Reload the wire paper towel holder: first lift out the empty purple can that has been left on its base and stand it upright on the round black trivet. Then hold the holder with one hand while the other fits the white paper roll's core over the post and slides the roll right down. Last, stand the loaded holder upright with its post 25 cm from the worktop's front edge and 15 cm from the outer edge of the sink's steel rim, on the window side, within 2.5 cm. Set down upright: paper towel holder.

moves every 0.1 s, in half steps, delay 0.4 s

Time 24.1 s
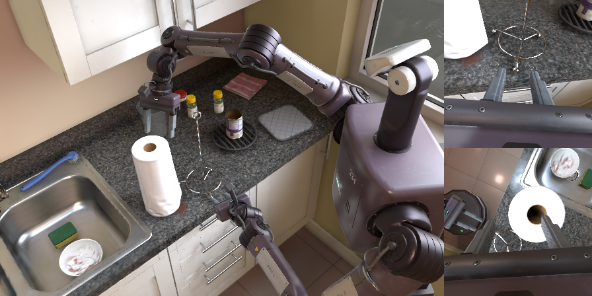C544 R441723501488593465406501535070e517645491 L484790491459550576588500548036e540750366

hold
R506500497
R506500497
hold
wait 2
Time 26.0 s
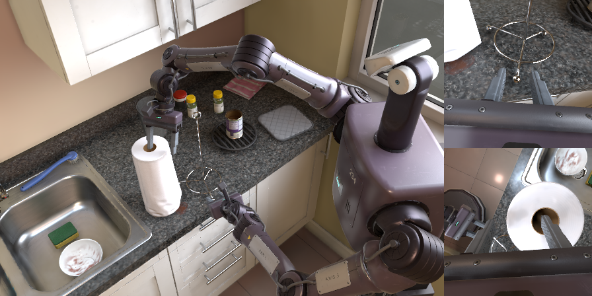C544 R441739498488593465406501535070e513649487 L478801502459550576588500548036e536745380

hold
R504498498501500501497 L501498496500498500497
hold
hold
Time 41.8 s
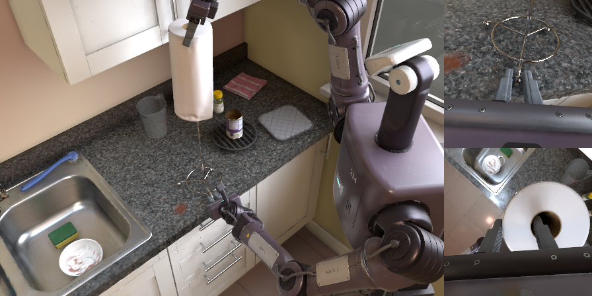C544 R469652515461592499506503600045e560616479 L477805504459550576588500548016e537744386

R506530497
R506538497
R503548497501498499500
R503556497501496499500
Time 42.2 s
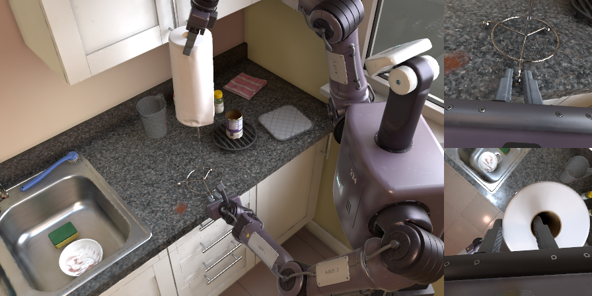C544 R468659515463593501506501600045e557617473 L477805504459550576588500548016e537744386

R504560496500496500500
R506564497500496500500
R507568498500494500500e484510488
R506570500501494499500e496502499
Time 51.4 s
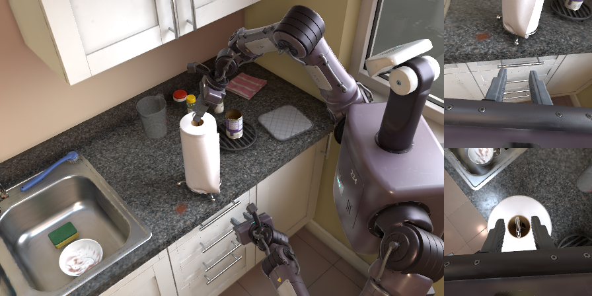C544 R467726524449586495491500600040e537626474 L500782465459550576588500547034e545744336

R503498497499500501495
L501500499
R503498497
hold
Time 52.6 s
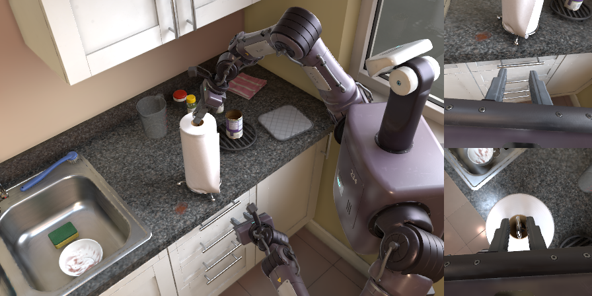C544 R467729524449586495491500600025e536627475 L500782465459550576588500547034e545744336

R503498497500500500495
hold
R503498500500500500497
hold
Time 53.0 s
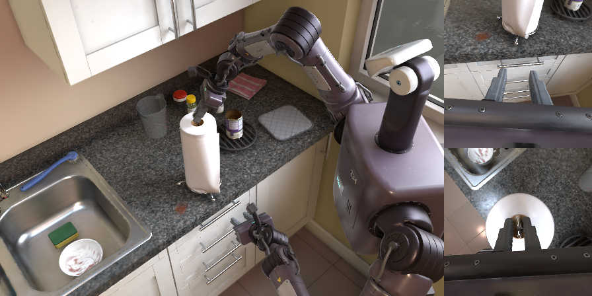C544 R467729524449586495491500600015e536627475 L500782465459550576588500547034e545744336

R503498497501500501497
hold
R503498497500500500500
R503498497500500500505
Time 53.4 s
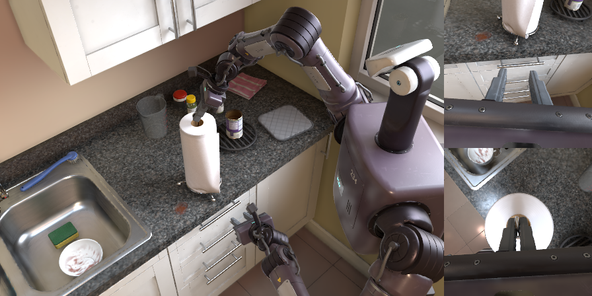C544 R467729524449586495491500600006e536627475 L500782465459550576588500547034e545744336

hold
hold
hold
hold
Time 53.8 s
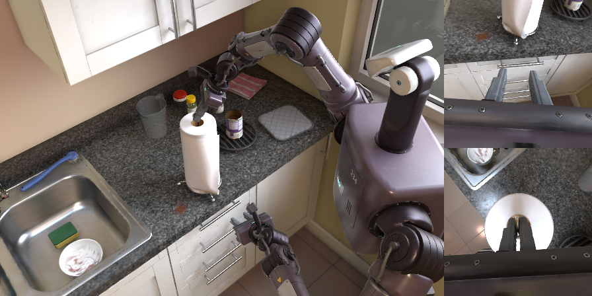C544 R467729524449586495491500600005e536627474 L500782465459550576588500547034e545744336

hold
hold
hold
hold
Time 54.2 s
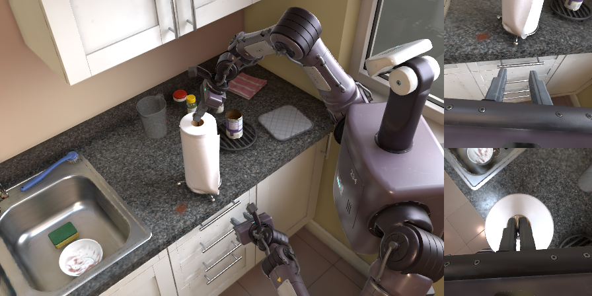C544 R467729524449586495491500600005e536627474 L500782465459550576588500547034e545744336

R501482499
R494468500500504500500
R477464504501512501500
R461470504500518503500
R445482509500524503500
R435490510501528501500e476516499
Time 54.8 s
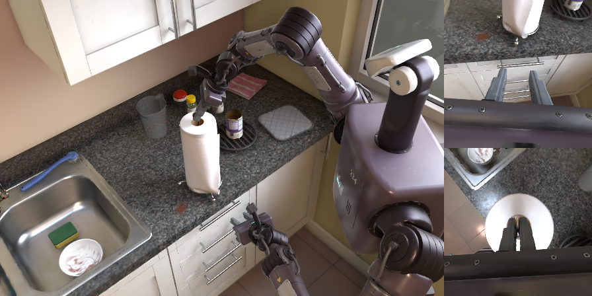C544 R467727524450586495491500600005e536626474 L499782465459550576588500547034e545744336

R432496511501530501500e473520499
R435494510501532501500
R438494510501532501500e460534490
R437492509500530503500e456540489
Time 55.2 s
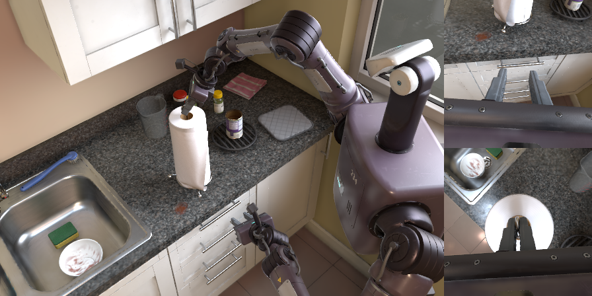C544 R455723526449586505509500600005e534628472 L500782465459550576588500547034e545744336

R438494508500530503500e453546492
R437494509501530501500e456546497
R442496509501528501500e458548501
R451500509501524501500e459550503
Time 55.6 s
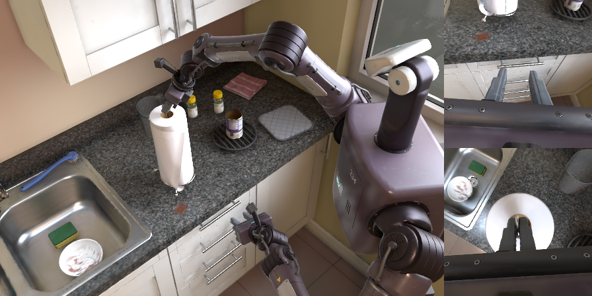C544 R441723529452586515530500595005e529632471 L499782465459550576588500547034e545744336

R466510504501516501500e466546501
R483518501503510503500
R497520497501504501500
R503516497500500500535
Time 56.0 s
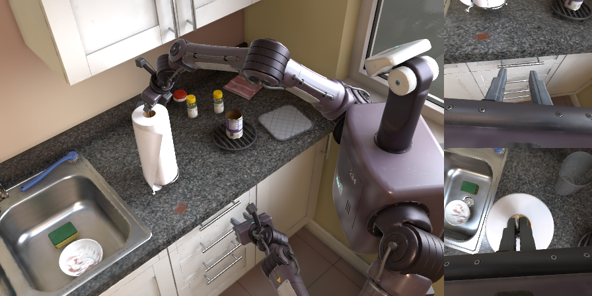C544 R427723531456586525550500586005e520642470 L499782465459550576588500547034e545744336

R504508498
hold
hold
hold
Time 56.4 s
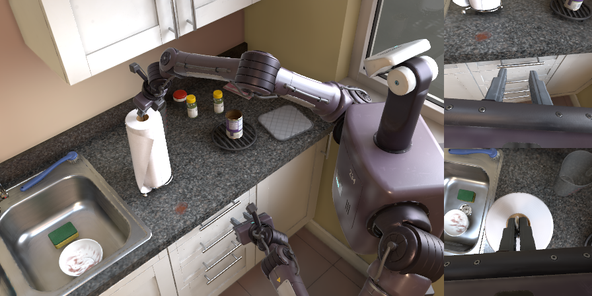C544 R422728532457586529556500583005e515649469 L499782465459550576588500547034e545744336

hold
hold
hold
hold
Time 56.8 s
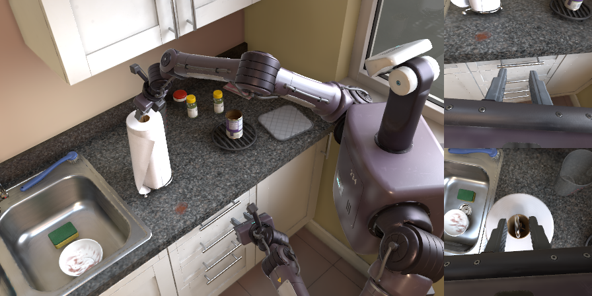C544 R422729532457586529556500583039e514649470 L500782465459550576588500547034e545744336

hold
hold
hold
hold
hold
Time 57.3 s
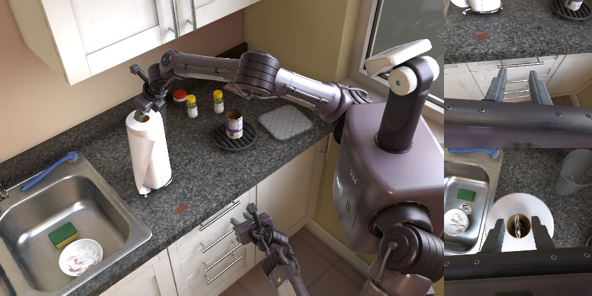C544 R422729532457586529556500583040e514649470 L500782465459550576588500547034e545744336

Re500498511
Re502490518
R506494497e505486518
R511482494e512480511
R521470487e517478497
R533460476
R546460466
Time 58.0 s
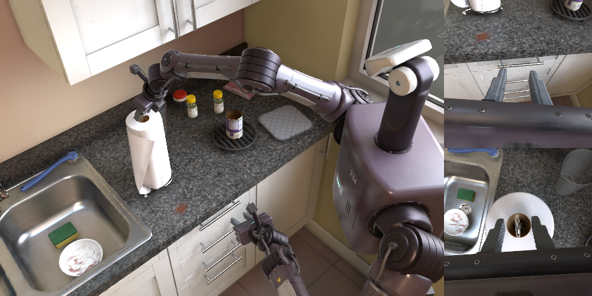C544 R422729532457586529556500583040e515648471 L499782465459550576588500547034e545744336

R555472462
R555486462e536474468
R544494470e531476485
R522498485e513488498
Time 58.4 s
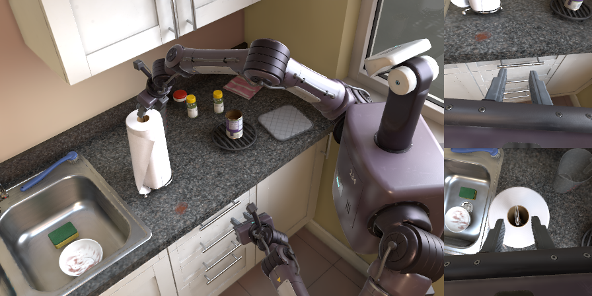C544 R428723529457586529556500583040e520642469 L500782465459550576588500547034e545744336

hold
hold
hold
hold
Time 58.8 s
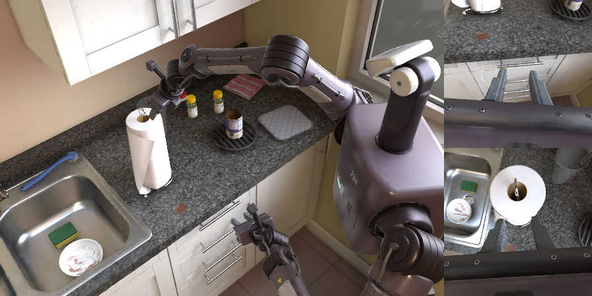C544 R438720521457586529556500583040e529635461 L500782464459550576588500547034e545744336

hold
R504496498
R503496500
R503496500
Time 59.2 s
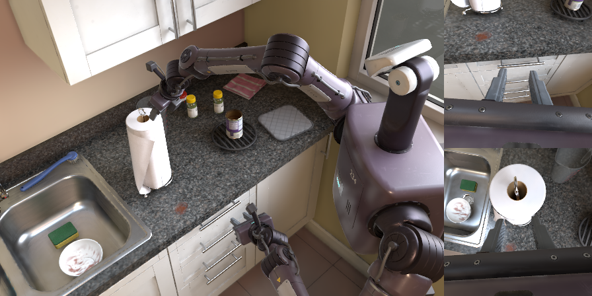C544 R437720522457586529556500583040e529635462 L499782465459550576588500547034e545744336

hold
hold
hold
hold
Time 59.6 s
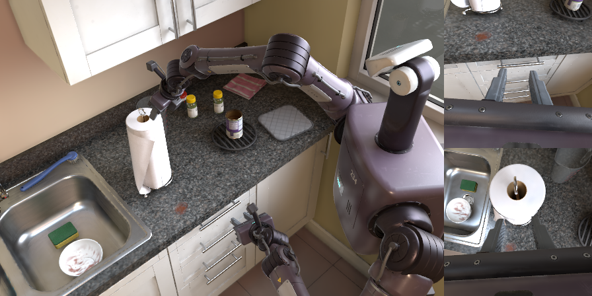C544 R438720522457586529556500583040e529634462 L500782465459550576588500547034e545744336

hold
hold
hold
hold
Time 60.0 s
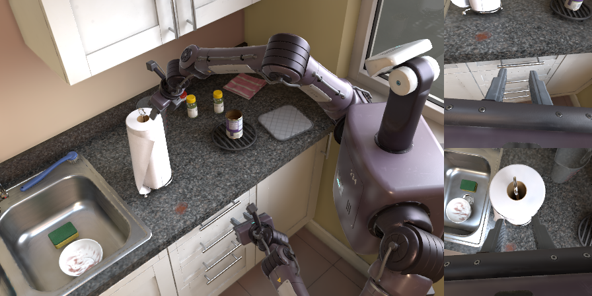C544 R438720522457586529556500583040e530634462 L500782465459550576588500547034e545744336

hold
hold
hold
hold
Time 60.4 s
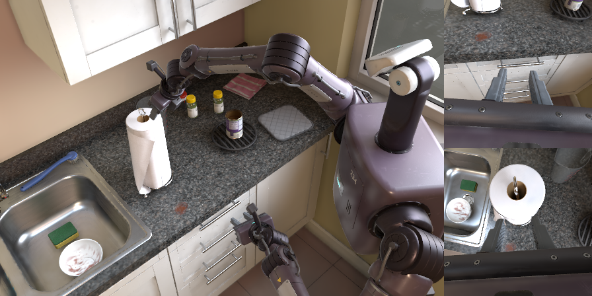C544 R438720522457586529556500583040e530634462 L500782465459550576588500547034e545744336

done
